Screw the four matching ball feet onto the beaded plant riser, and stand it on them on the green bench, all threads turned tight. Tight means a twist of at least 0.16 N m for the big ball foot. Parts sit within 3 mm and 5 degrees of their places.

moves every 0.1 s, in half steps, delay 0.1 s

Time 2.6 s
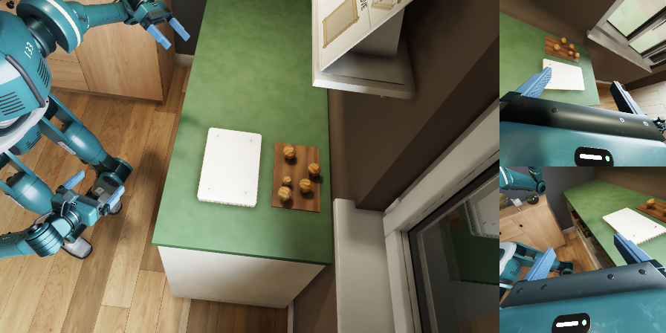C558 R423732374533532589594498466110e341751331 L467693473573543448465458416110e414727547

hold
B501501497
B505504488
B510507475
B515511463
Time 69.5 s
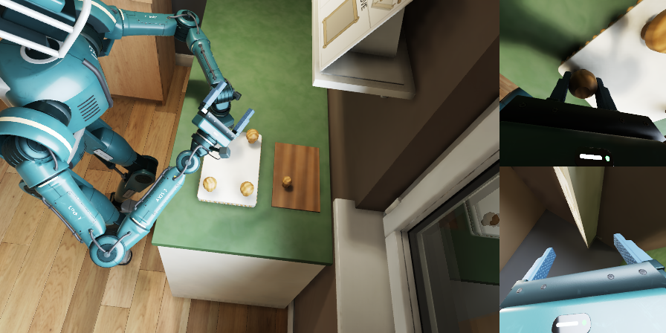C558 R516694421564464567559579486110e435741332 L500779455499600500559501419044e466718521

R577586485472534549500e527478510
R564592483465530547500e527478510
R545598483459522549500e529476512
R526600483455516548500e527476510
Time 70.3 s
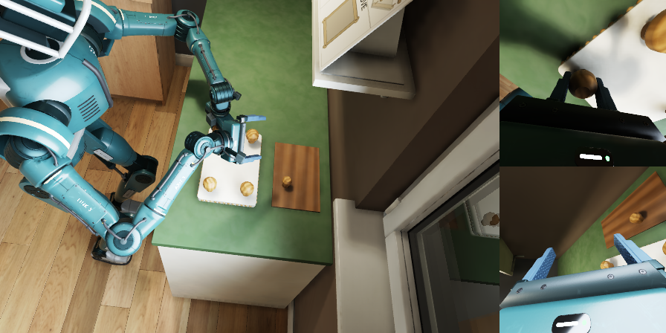C558 R530733414577549541492571430110e446731337 L500779455499600500559501419044e466718521

R450570483454484545500e521476514
R443558479455480544500e518478511
R440546477459476541500e519478513
R440536477462476540500e517480513
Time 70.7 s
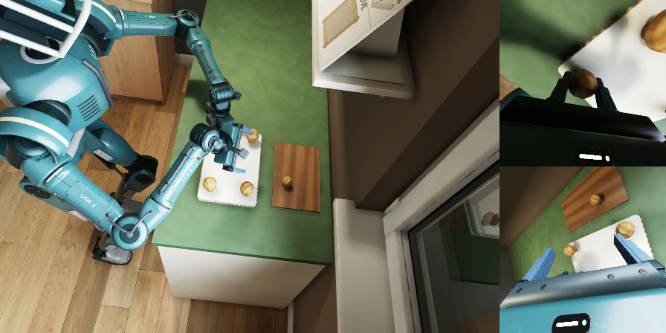C558 R519746410550582528485540410110e450727339 L500779455499600500559501419044e466718521

R441526475466476536500e515484514
R444516476469476535500
R448510477475476531500
R453504479478478528500
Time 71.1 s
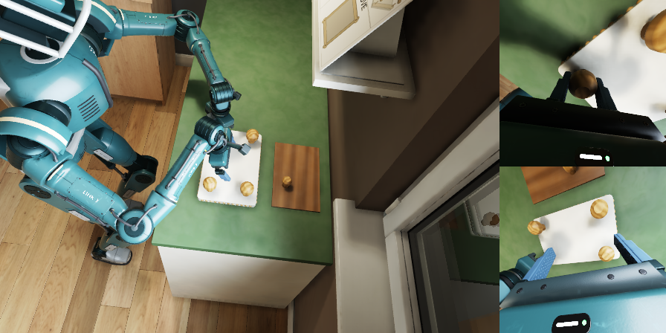C558 R507751405523596513495515401110e453723341 L500779455499600500559501419044e466718521

R460500480483480525500
R467498483485482520500
R472496486489486516500
R480496490492490513500e505500509
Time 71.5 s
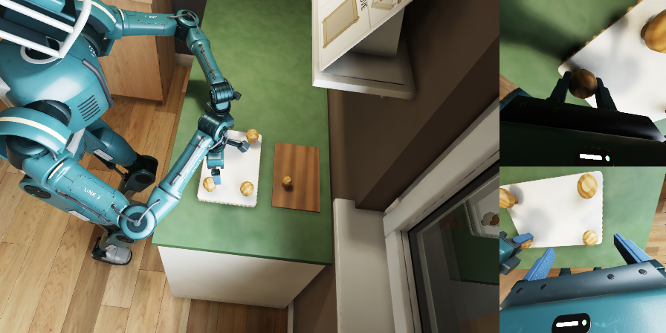C558 R498751401505600504508503400110e454720342 L500779455499600500559501419044e466718521

R487498494494494508500
hold
hold
hold
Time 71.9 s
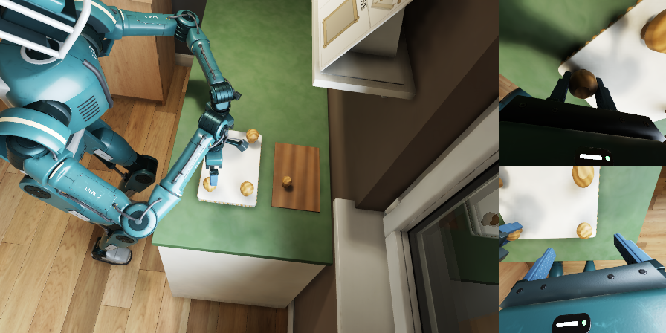C558 R496750400500600500512500401110e455721343 L500779455499600500559501419044e466718521

R500524500498488501460e497492490 L501504502499500498518
R501550502498476501460e496484482 L501500502
R502560499500472500460e497486484 L501476502
R502554499500474500465e494502489 L502450499500498500500
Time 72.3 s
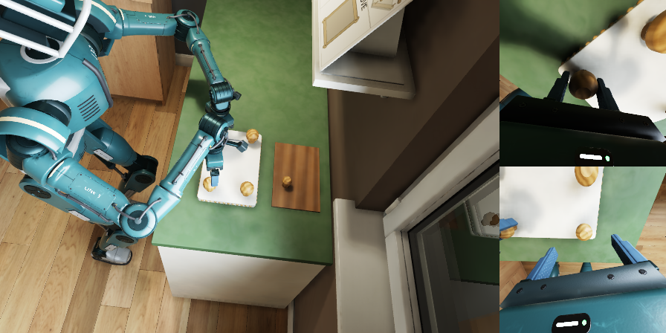C558 R496757400500600499523499403092e454719341 L500779456500600500559500419058e466717522

R500544500500478500500 L502452499500486500500
R500536500500484500500 L500470500500472500500
R500522500 L500480500500466500500
L500482500500466500500e503486501
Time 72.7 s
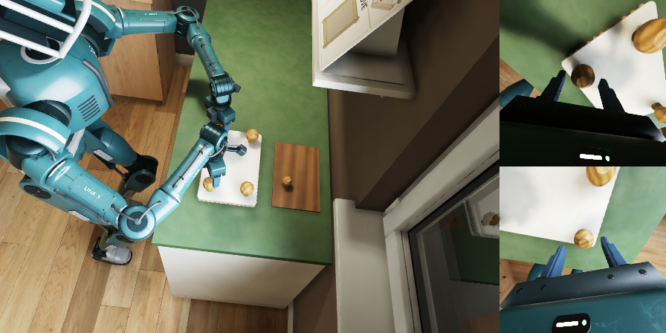C558 R496766400500600499537500407061e453721340 L500770455500600500569500428062e466714522

L500480500500466500500e503486501
L500482500500466500500
L497494499499472503500
L497504499501474502500
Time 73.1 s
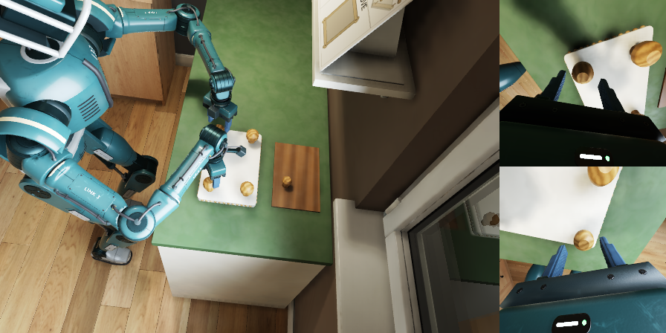C558 R496766400500600499537500407061e453721340 L500767455500600500585500447062e466712523

L499506498500446500500
L499504498500410500500
L500500500500392500500
L500500500501388502500
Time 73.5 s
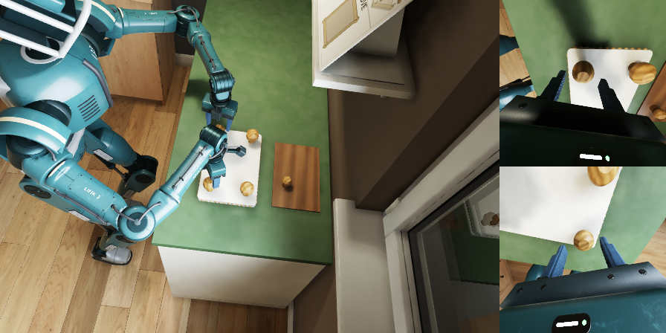C558 R496766400500600499537500407061e453721340 L500768455500600500600500492062e466715522

L500500500501390502500e499506498
L500500500501388502500
L502500499500388500500
L500500500500390500500
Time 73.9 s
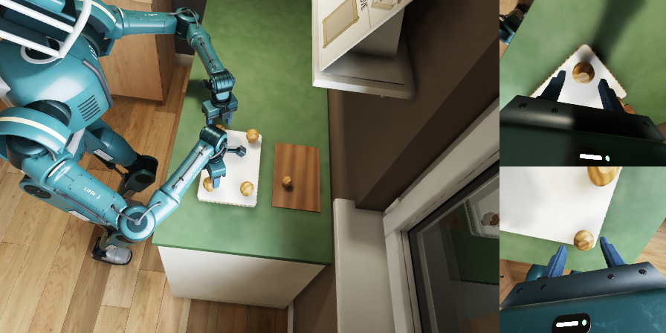C558 R496766400500600499537500407061e453721340 L500767455500600500574500567062e466717522

L500500500501388502500
L500500500501388502500
L500502500500390500500e497508499
L500500500500388500500
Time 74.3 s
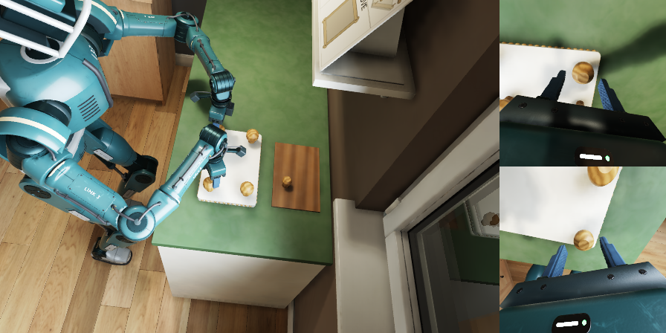C558 R496766400500600499537500407061e453721340 L500767455500600500503500600062e465720521

L500500500500388500500
L500500500501388502500
L500500500501390502500
L500500500500388500500e497512497
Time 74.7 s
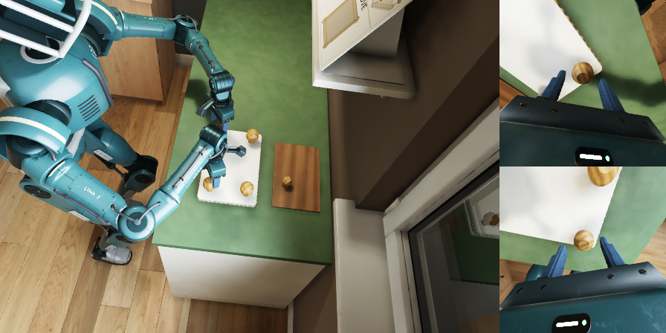C558 R496766400500600499537500407061e453721340 L500767455500600500429500571062e464723520

L500500500500386500500
L500500500500396500500
L500500500500434500500
hold
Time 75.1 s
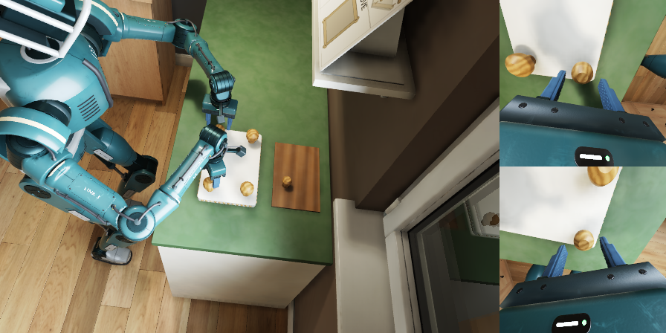C558 R496766400500600499537500407061e453721340 L500767455500600500400500502062e463726520

L500500500500496500500
hold
R500504500500496500500 L500504500
R497518497500482500500 L499518498500492500500
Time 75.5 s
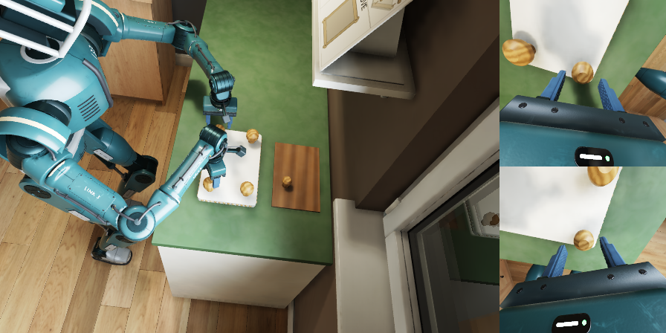C558 R496767400500600500538500407061e453721340 L500768455500600500400500497062e463726520

R492536494500468500500 L501534497500484500500
R492546494500462500500 L501542497500482500500
R495548497500462500500 L500540500500482500500
R499544498500466500500 L500534500500486500500
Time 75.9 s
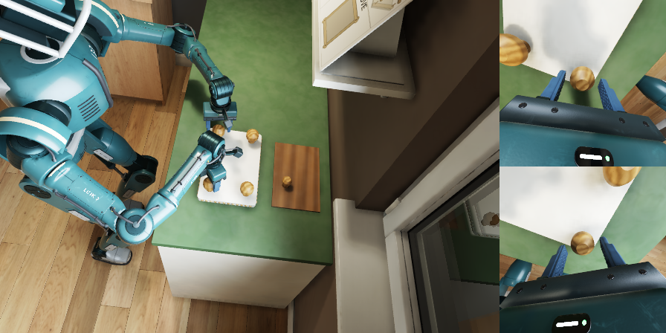C558 R495775399500600500560500420061e451724339 L500775455500600500401500485062e462730519

R499538498500476500500 L500526500498492501500
R500522500500488500500 L500514500500496500500
R500508500
hold
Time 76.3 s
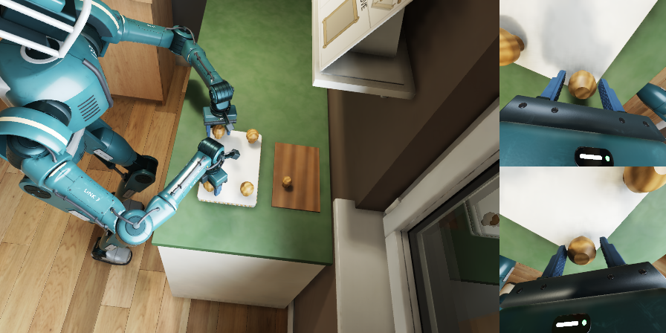C558 R494780399500600500568500427061e450725339 L500779455500600500402500481062e461732519

R500500500500500500477 L500500500500500500477
hold
hold
hold
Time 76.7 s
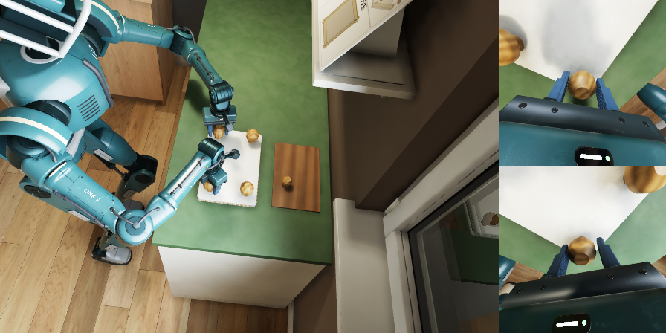C558 R494780399500600500569500427045e450725339 L500779455500600500402500481045e461732519

hold
hold
R502500499500508500493 L500500500500508500493
R502500499500546500500 L500500500500546500500e506484506
R502500499500588500500 L500500500500588500500
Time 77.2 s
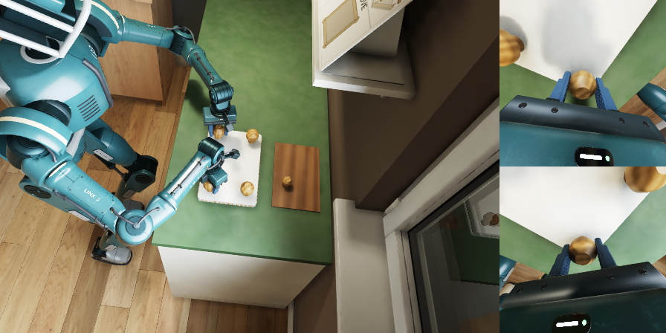C558 R494780399500600500564500423044e450726339 L500779455500600500401500487044e462730519

R500500500502608499504 L500502500499608498504
R500500500502612499500 L500502500499612498500
R500500500502614499500 L503502501499614498500
R500500500503614501500 L503502501499614498500e506478506
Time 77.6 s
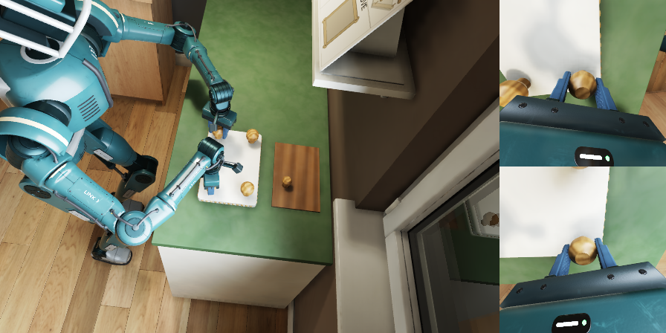C558 R494780399500600499491499400044e449730340 L500779455500600500420500561044e463727520

R500500500503612501500 L502502499499612498500
R500500500502612499500 L502502499497612499500
R501500502502614499500 L502502499497614499500
R501500502504614499500 L502502499497614499500
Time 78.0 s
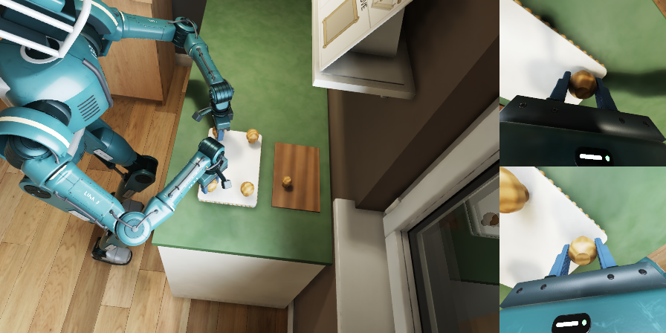C558 R494780399499600499421499439044e447735343 L500779455499600501491499600044e464723521

R501500502504612499500 L501502497497612499500e506482504
R501500502501614497500 L501502497497614499500
R501500502501612497500e494512506 L501504496497612499500
R501502502501612497500e496504501 L501504496497614499500
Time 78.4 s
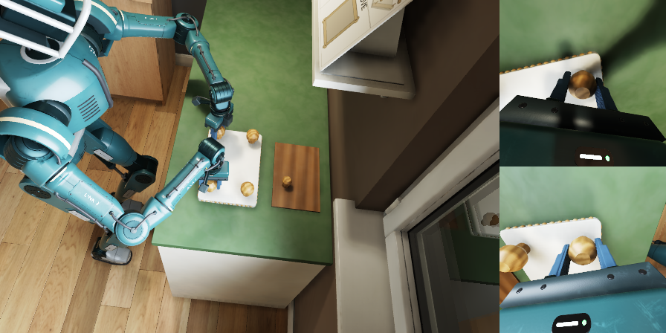C558 R494780399499600499401499517044e446740345 L500779455500600501567499575044e465720521

R503502501501612497500e499500498 L501504496497614499500
R503502501501612497500e498504501 L500504494498612501500
R503502501501614497500e498502501 L498504494498614501500
R503502501502614499500e499504503 L498504494498616501500
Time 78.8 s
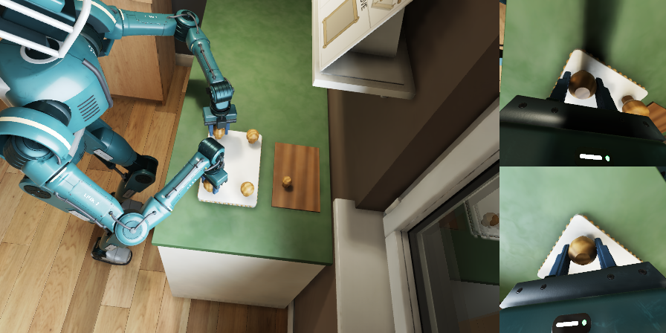C558 R494781399499600500445500584044e445740345 L500779456500600501600500502044e466717522

R501502502500614500500e501498497 L498504494498616501500
R501502502500614500500 L496504495498614501500
R500502500502612499500e500500500 L496504495497614499500
R500502500502612499500 L494504496497614499500
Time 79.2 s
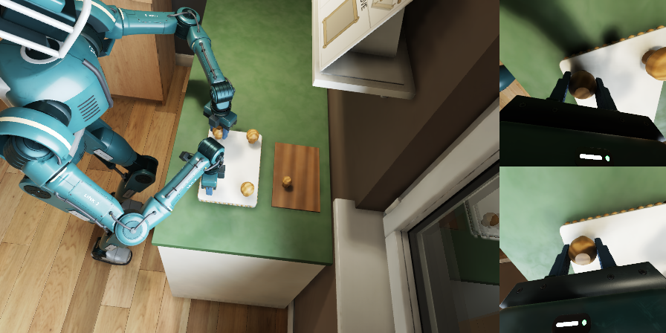C558 R494781399499600499525501597044e445740346 L501779455500600500569500428044e467715521

R502502499502614499500e499498498 L494504496497614499500
R503502501502614499500e499498498 L495504497498614501500
R502502499502612499500e501498496 L497506497498614501500
R502502499502614499500 L495506497498616501500
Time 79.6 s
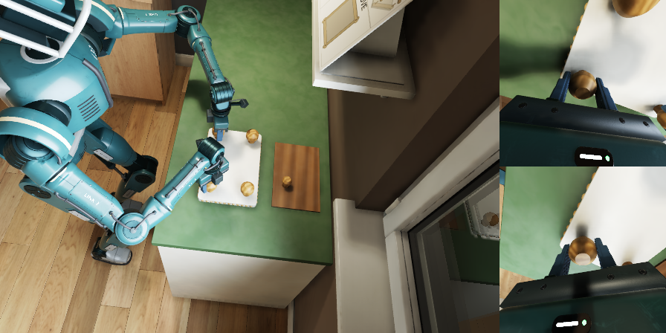C558 R494781399499600499588501547044e445740346 L501779455500600500493500400044e467713521

R502502499501614497500e489520512 L496506499498614501500e503490501
R502502499501606497500 L496506499498606501500
R500502500501568497500 L496506501498566501500
L496506501498526501500
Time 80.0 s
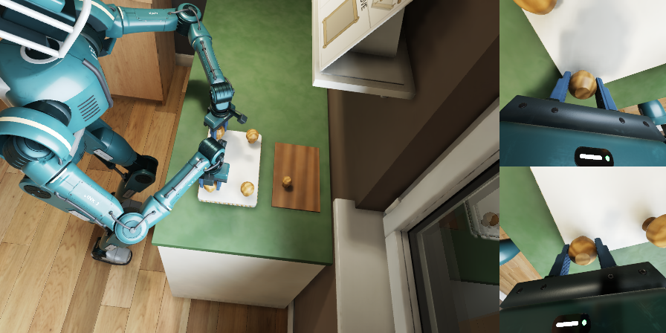C558 R494781399499600500596501472044e443744349 L501779455501600500425500434044e468711521

hold
L496506501501500502500
hold
R500502500499492498512 L496506501501492502512
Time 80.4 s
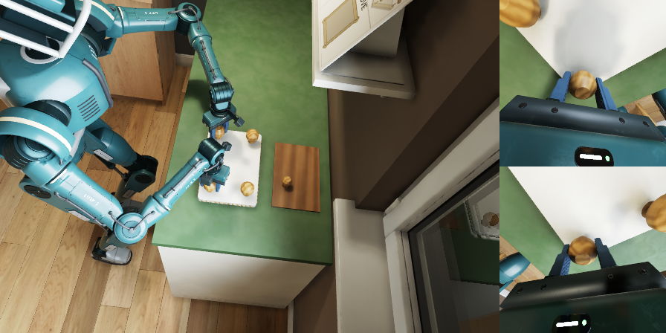C558 R494781399499600500595501468044e443745349 L501779455501600500422500437044e468711521

R500502500499456498500 L496506501501454502500
R500502500499414498500 L498504501501412502500
R502500499499392498500e514470479 L500498500501390502500e500506500
R500500500497390499500 L502500499501388502500
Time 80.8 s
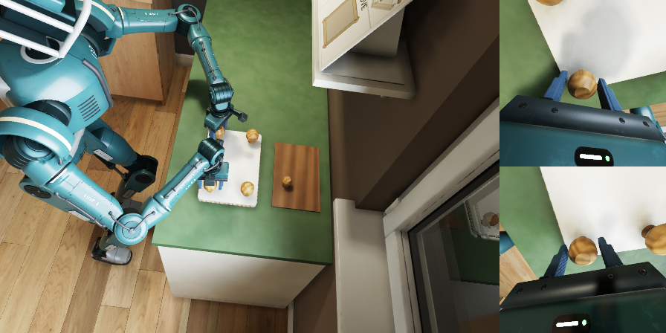C558 R494781399500600500598500518056e445741346 L500780455500600500464500407056e467712521

R500500500498390501500 L502498499500386500500
R501500502500390500500 L500500500500388500500
R502500499500388500500 L500500500501386502500e498506501
R500500500498388501500 L500500500501386502500
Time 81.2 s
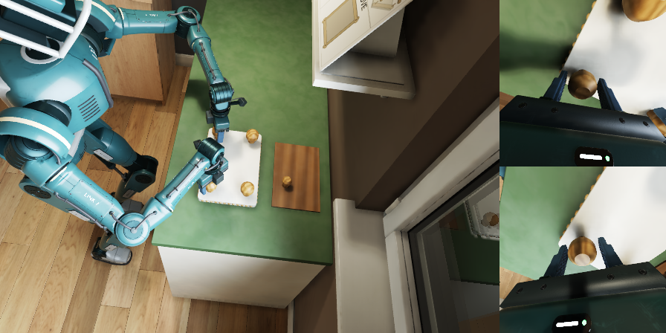C558 R494781399500600500554500584056e447736343 L500780455500600500544500410056e467714522

R500500500498390501500 L500500500501386502500
R500500500500392500500e508474487 L500502500501388502500
R500500500500390500500 L500500500501388502500
R500498500500390500500 L499500498501388502500
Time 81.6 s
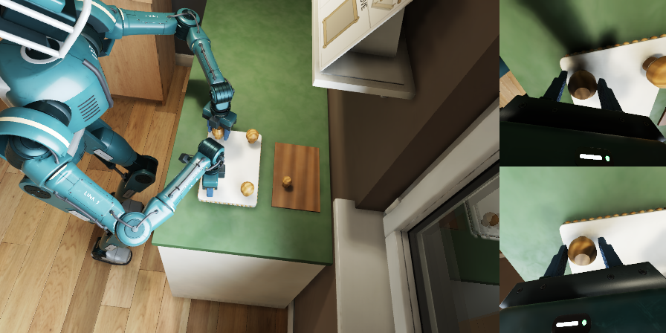C558 R495781399500600500478500597056e449731340 L500780455500600500596500471056e466717521

R500500500498390501500 L500500500500386500500
R500500500498390501500 L500500500502386499500e497508499
R500500500500390500500 L500500500501388502500
R500500500500390500500 L500500500501390502500
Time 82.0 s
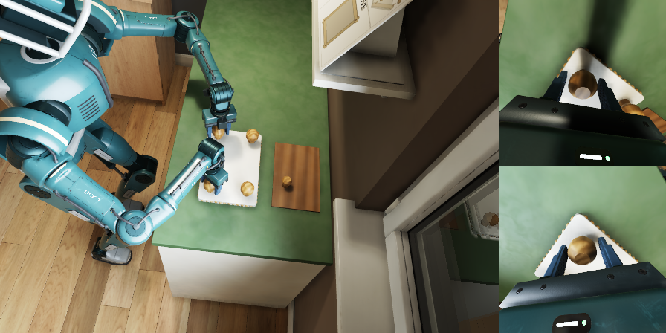C558 R495781399499600500414500551056e450727339 L500780455500600500586500551056e465719521

R500500500499390498500 L500502500501388502500
R500500500499392498500 L500500500500388500500e497510499
R500500500498392501500e507478496 L500500500500388500500
R500500500498390501500 L502498499500388500500
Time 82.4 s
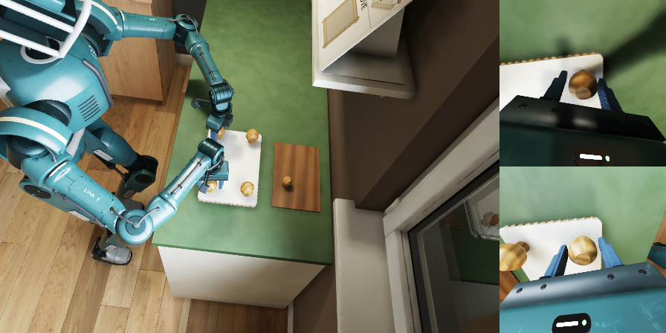C558 R494781399500600500404500474056e451723338 L500780455500600500521500598056e464722521

R500500500498390501500 L500500500501388502500
R498500501500390500500 L500502500501386502500
R500500500500390500500 L500500500500386500500
R500500500500388500500 L500500500500386500500e494514500
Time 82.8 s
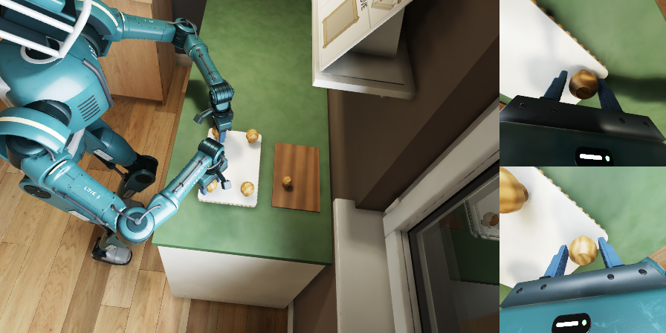C558 R494781399500600500452499412056e452720338 L500780455500600500442500582056e463726520

R500500500500390500500 L500500500498388501500
R500500500499390498500e506480498 L500500500501388502500
R500500500499392498500 L500500500501388502500
R500500500498406501482 L500500500500404500482
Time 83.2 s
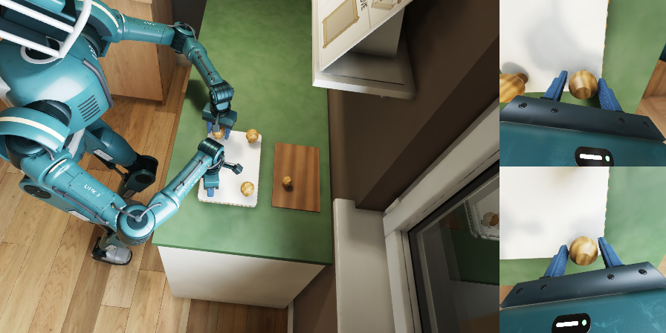C558 R494781399500600500530500405056e453716337 L500780455500600500401500513056e462730519

R500500500498480501500 L500500500500480500500
R500500500500562500500 L500500500500562500500e506484504
R500500500502606499500 L502500499499606498500
R500500500502614499500 L502500499499614498500
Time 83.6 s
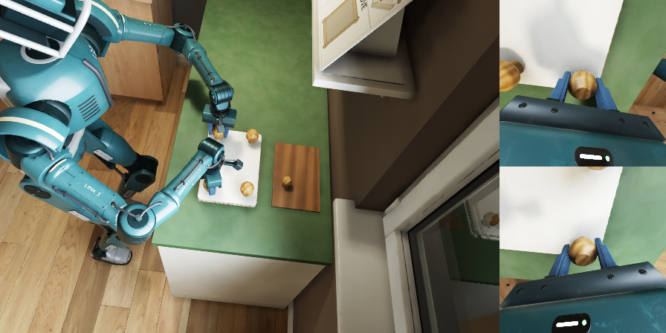C558 R495781399500600499507499400044e453717338 L500780455500600500406500535044e462729520

R500500500502614499500 L502500499499614498500
R499500503504616499493 L500500500499616498493e506480506
R499500503504616499500e496512499 L499500498499616498500
R499500503504614499504 L499500498497614499500
